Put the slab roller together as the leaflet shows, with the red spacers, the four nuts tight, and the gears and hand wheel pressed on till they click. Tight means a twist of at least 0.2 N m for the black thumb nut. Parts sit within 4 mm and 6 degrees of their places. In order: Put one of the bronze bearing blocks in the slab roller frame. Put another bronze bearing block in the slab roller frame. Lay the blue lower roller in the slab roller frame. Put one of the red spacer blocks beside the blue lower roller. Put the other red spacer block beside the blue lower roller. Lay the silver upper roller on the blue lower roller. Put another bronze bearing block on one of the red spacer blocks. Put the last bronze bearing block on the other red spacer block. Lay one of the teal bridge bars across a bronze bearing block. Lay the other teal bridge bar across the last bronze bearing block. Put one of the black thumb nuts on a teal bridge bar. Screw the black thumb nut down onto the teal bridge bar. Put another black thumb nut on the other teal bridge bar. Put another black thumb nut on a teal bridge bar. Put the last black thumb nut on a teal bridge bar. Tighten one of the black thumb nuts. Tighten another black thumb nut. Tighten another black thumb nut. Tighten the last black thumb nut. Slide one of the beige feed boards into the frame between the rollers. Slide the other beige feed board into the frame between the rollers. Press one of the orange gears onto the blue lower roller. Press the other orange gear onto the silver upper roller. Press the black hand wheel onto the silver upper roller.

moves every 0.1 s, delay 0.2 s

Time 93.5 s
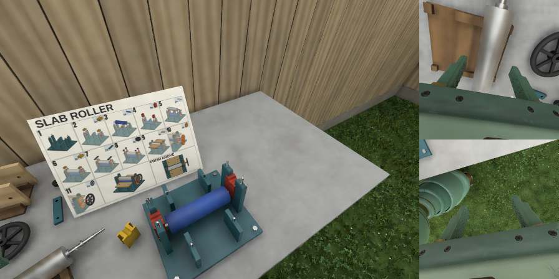C543 R600570300500600500587500549076e639539244 L396625270500600499432501573076e363543211 E494543

L501520500
L501510499
L500503499
L500500500
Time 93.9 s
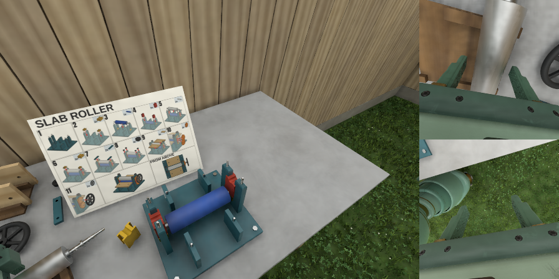C543 R600570300500600500587500549076e639539244 L396636270500600499432501573076e363545217 E494543

hold
L500500500500501500460
L500499500500501501460
L500499500500500500460
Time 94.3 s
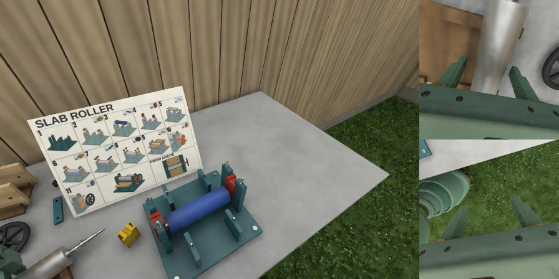C543 R600570300500600500587500549076e639539244 L396636270500600499432500573076e363545218 E494543

L500499500500500500460
L500499500500500500490
L500499499500500500490
L500497500500500500490
L501486503
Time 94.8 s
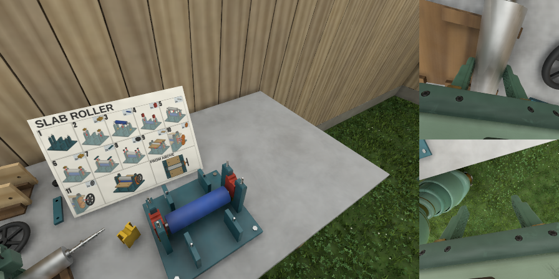C543 R600570300500600500587500549076e639539244 L396636270500600499432500573050e363545218 E494543

L503473509
L512463524
L523458538500502500500
L534458545500503500500e502494551
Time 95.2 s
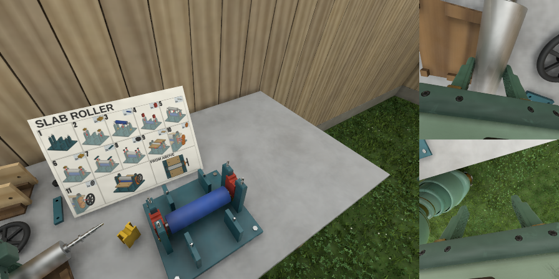C543 R600570300500600500587500549076e639539244 L398628275500600499432500573050e363545219 E494543

L543460544501503500500
L548463540501504500500
L553466536501504499500
L555468535501504499500
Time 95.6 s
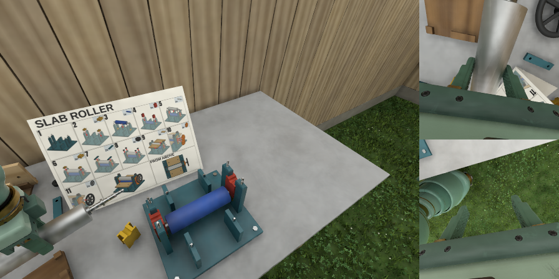C543 R600570300500600500587500549076e639539244 L414612292499600499435500576050e366541242 E494543

L557469533501505499500
L558471530501505499500
L560473528501505499500e543479552
L562474526501504500500e547480548
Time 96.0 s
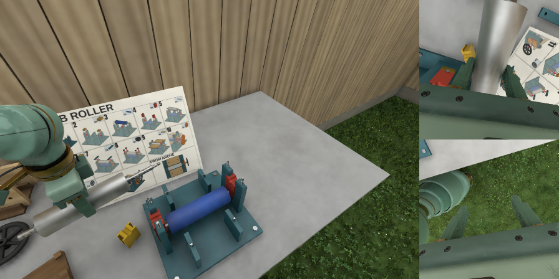C543 R600570300500600500587500549076e639539244 L437601306500600500440500580050e378535267 E494543

L563476524501504500500e551482543
L565479521501504499500e554483537
L566482517501504499500
L567489509501504499500
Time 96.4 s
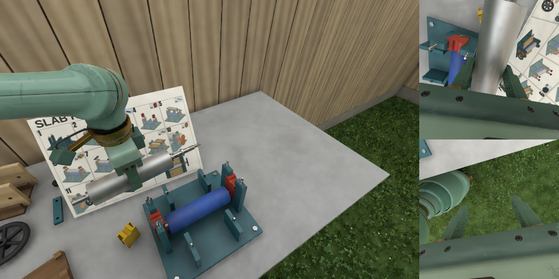C543 R600570300500600500587500549076e639539244 L463592317499600500445500584050e399527286 E494543

L565496501501504499500
L549505491
L530511483
L512512483501501499500
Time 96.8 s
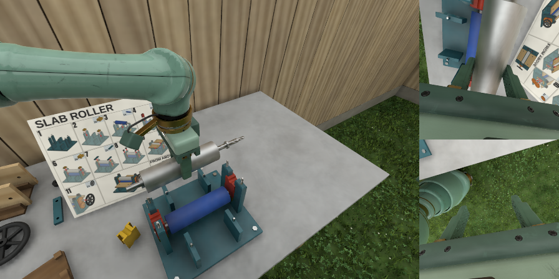C543 R600570300500600500587500549076e638539244 L486590319499600500449500586050e417525294 E494543

L503508487500501499500
L500503493
hold
L500498499
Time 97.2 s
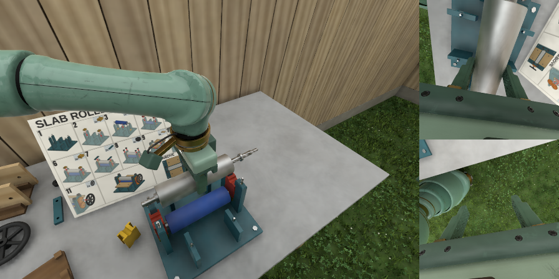C543 R600570300500600500587500549076e639539244 L492595313500600500450500586050e423527296 E494543

hold
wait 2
L501508500
L502519501500501500500
L502526501
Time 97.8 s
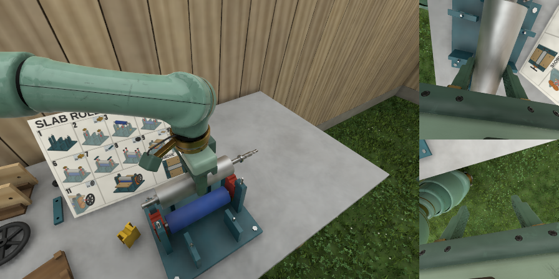C543 R600570300500600500587500549076e639539244 L492596313500600500450500586050e423528296 E494543

L500526500
L499522499
L499515499
L500507499
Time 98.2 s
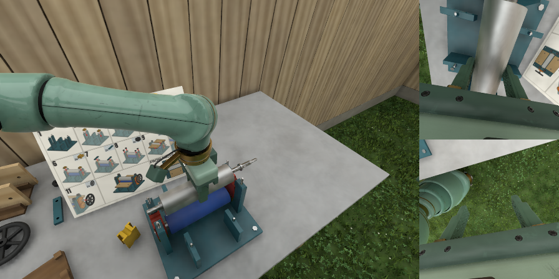C543 R600570300500600500587500549076e639539244 L492607313500600500451500587049e424535297 E494543

hold
hold
hold
hold
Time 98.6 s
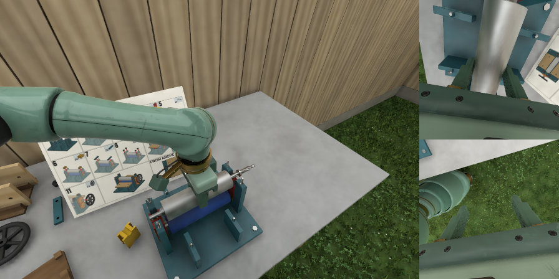C543 R600570300500600500587500549076e639539244 L492611313500600500451500587050e425537297 E494543

hold
hold
L499497499
hold
L500497499
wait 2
L500499499
L499501499499499500500
L499503498
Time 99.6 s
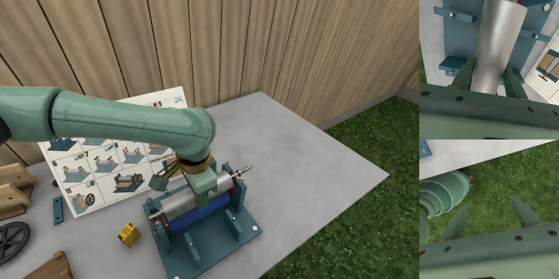C543 R600570300500600500587500549076e639539244 L492611313500600500451500587050e424537297 E494543

L500503499500500500500
L500502499
L500502499
L500502499
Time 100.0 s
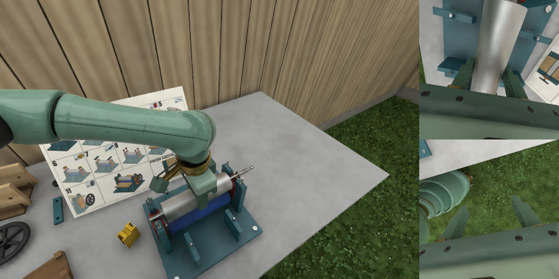C543 R600570300500600500587500549076e639539244 L492613313500600499450500587049e425538297 E494543

L500502500
hold
L500499499
L500497499
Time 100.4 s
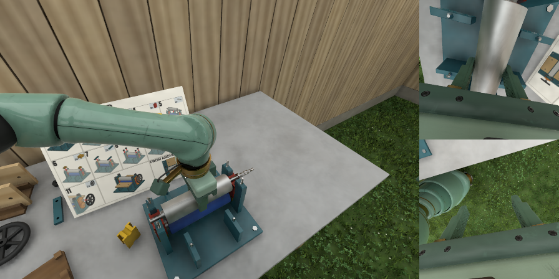C543 R600570300500600500587500549076e639539244 L492614313499600499450500587050e425540298 E494543

hold
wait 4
L500500499500500500517
hold
L500500499
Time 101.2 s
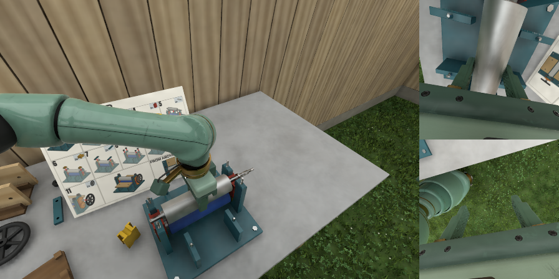C543 R600570300500600500587500549076e639539244 L492614313500600499450500587067e425539298 E494543

hold
L500492500
L500479500
L495466499
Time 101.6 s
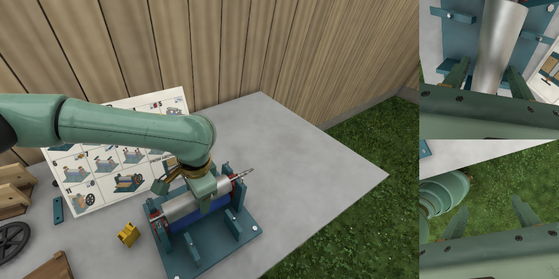C543 R600570300500600500587500549076e639539244 L492613313499600499450500587066e425539298 E494543

L487458498
L473459498500498501500
L456465497500495501500
L446476497499484500500
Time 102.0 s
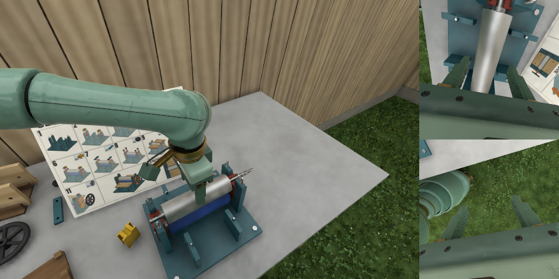C543 R600570300500600500587500549076e638539244 L487598312499600500450500586066e419528295 E494543

L448486497499466500500
L455495497499453500500
L461500498500448500500
L464505498500447500500
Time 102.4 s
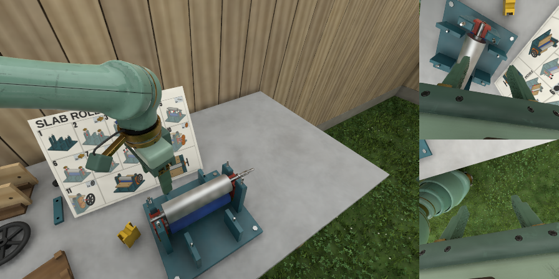C543 R600570300500600500587500549076e639539244 L469591311500600500425500566066e405522288 E494543

L466509498500448500500
L469514498499448500500
L471518499499448500500
L471525498500449500500
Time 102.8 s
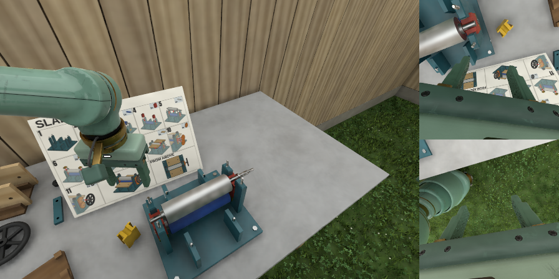C543 R600570300500600500587500549076e639539244 L454594311500600500400500496067e394517279 E494543

L471533498500452500500
L475541498500463500500e485524496
L480544499500481500500e487534498
L486539499e489532498
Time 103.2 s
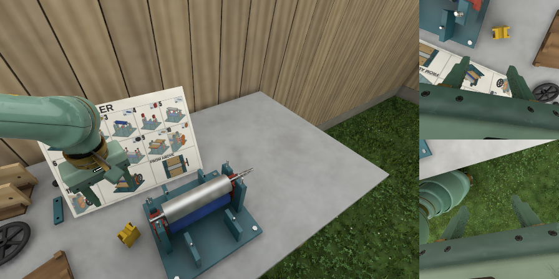C543 R600570300500600500587500549076e639539244 L441608310500600499430500428066e387522275 E494543

L491528499e494521499
L496515500
L499506500
hold
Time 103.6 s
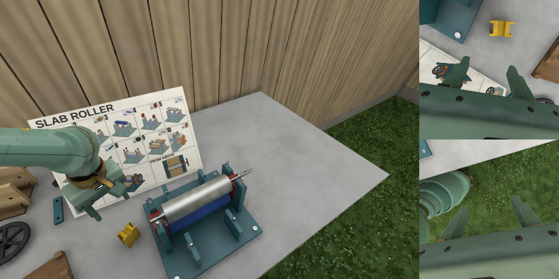C543 R600570300500600500587500549076e639539244 L437621310500600499434500425066e384532274 E494543

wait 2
B497502504
B489508514
B479515528
B469521541
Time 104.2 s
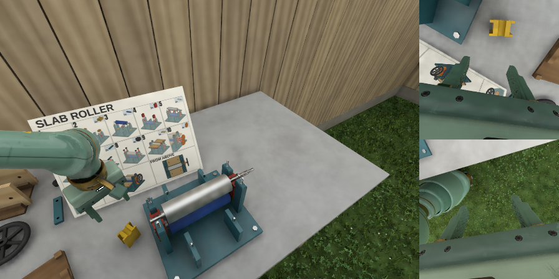C544 R600570300500600500587501549076e637539243 L437621309500600499434500425066e382532272 E494543

B463524549
B462525550
B465523546
B473518536
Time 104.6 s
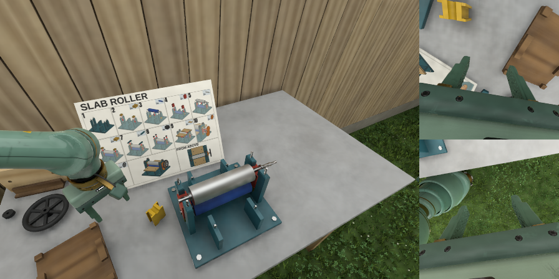C543 R600570300500600500587500549076e637539244 L437621310500600500434500425066e382532270 E494543

B483511522
B492507511
B492509513
B485517525
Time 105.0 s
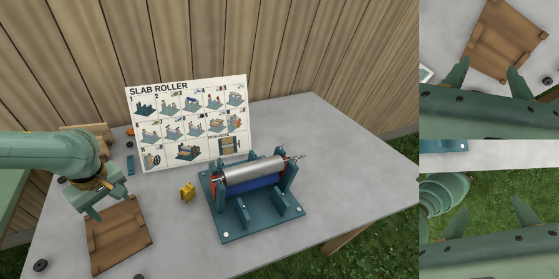C543 R600570300500600500587500549076e639539245 L437621310501600500434500425066e384532274 E494543

B477525538
B472530546
B470531548
B471530546
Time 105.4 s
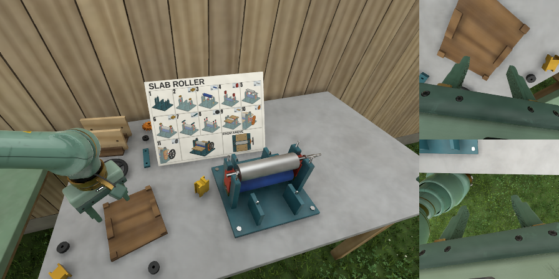C543 R600570300500600500587500549076e637539245 L437621310500600499434500425066e382532271 E494543

B476525538
B484517527
B492508513
hold
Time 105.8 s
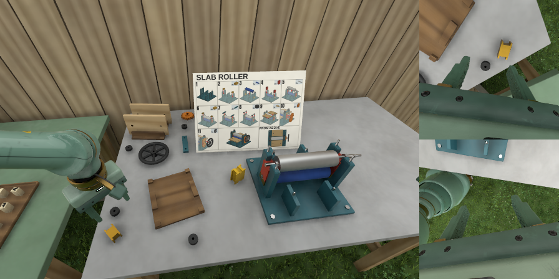C543 R600570300500600500587500549076e639539244 L437621310500600500434500425066e385532275 E494543

hold
hold
hold
hold
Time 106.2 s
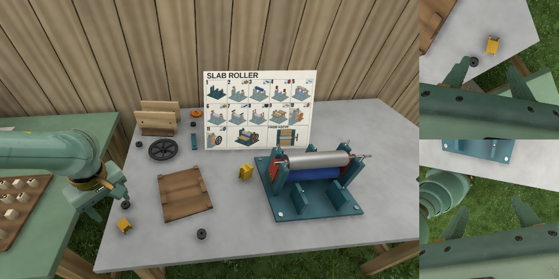C543 R600570300500600500587500549076e638539244 L437621310500600500434500425066e384532274 E494543

hold
L503512496500500500481
L505525493
L505534492
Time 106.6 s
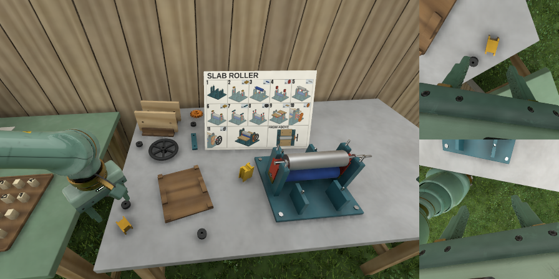C543 R600570300500600500587500549076e638539244 L437621310500600500434500425066e384533275 E494543

L504535494
L503531496e504524504
L502523498e502524501
L500513499e500516499
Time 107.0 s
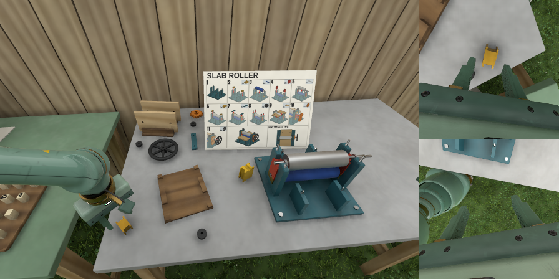C543 R600570300500600500587500549076e639539244 L439635307500600499434499425047e387542278 E494543

hold
hold
hold
L500499500500500500471
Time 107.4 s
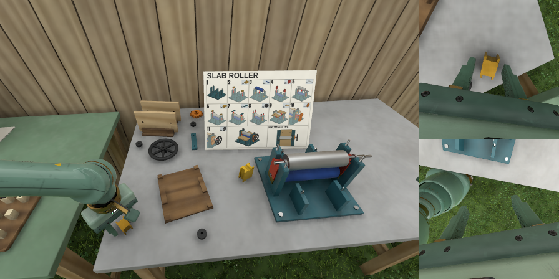C543 R600570300500600500587500549076e639539244 L439640307500600499434499425047e387546277 E494543

hold
hold
hold
hold
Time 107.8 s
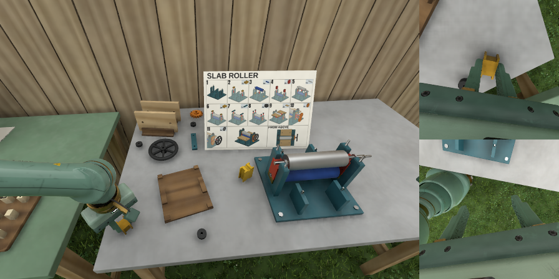C543 R600570300500600500587500549076e639539244 L439640307500600499434500425025e387546277 E494543

L500500500500500500493
L500492500
L501479500
L506463499500503500500
L515449499500507500500
L525441499500512500500
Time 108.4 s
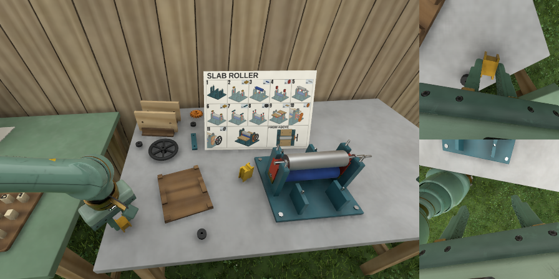C543 R600570300500600500587500549076e639539244 L440632307500600500433500426025e386541276 E494543

L532438500500515501500
L534440500500515501500
L533443499500514500500
L528453498500511500500
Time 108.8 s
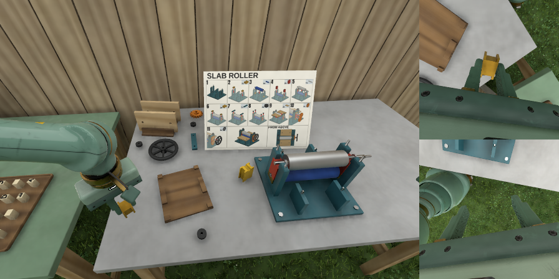C543 R600570300500600500587500549076e639539244 L450611307500600500422500438025e389530278 E494543

L521466499499507500500
L512480500
L505491500
hold
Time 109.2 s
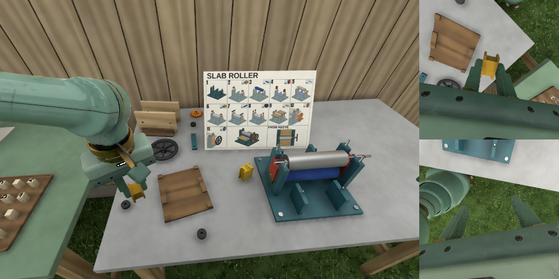C543 R600570300500600500587500549076e639539244 L460593307500600500414500449025e396518281 E494543

hold
hold
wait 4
B501499498
B506496490
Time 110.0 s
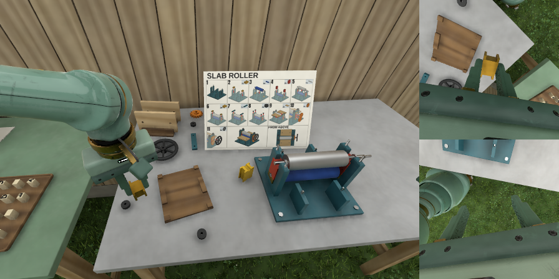C543 R600570300500600500587500549076e639539244 L461592307500600500414500449025e397517281 E494543

B512491479
L501500501 B518486468
B522483461
B524481457
